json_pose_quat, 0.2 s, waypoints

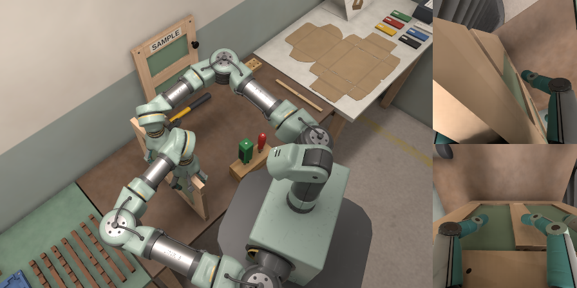R 520 -101 214, 1 0 -100, -62 78 0, 66, tips 0 -41 147, 35 20 147, -36 21 147. L 387 -49 216, 1 0 -100, 36 93 0, 65, tips 0 41 146, 35 -20 146, -35 -21 147. Base. Camera 60 353 1233, 25 -48 -84, -91 -42 -3
{"right": {"position": [0.520, -0.101, 0.214], "rotation": [0.004, -0.330, 0.944, -0.001], "gripper": 0.066, "thumb": [0.000, -0.041, 0.147], "index": [0.035, 0.020, 0.147], "middle": [-0.036, 0.021, 0.147]}, "left": {"position": [0.387, -0.049, 0.216], "rotation": [0.005, 0.185, 0.983, -0.001], "gripper": 0.065, "thumb": [0.000, 0.041, 0.146], "index": [0.035, -0.020, 0.146], "middle": [-0.035, -0.021, 0.147]}, "base": [0.000, 0.000, 0.000]}

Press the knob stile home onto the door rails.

{"right": {"position": [0.456, -0.077, 0.212], "rotation": [0.000, -0.330, 0.944, 0.002], "index": [0.035, 0.020, 0.146]}, "left": {"position": [0.324, -0.023, 0.214], "rotation": [-0.001, 0.184, 0.983, 0.000], "gripper": 0.066, "index": [0.035, -0.020, 0.147]}}
